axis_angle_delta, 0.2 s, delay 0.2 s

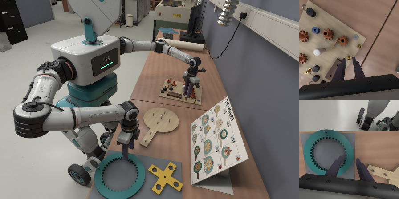R 424 -221 54, -1 0 -100, -16 99 0, 56. L 524 412 55, 1 0 -100, 78 -62 0, 27. Base. Camera 690 -639 730, -32 74 -59, 89 45 8

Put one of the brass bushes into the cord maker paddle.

right position: 0.0 0.0 0.0
left position: -0.1 0.1 -1.3
base: 0.0 0.0 0.0
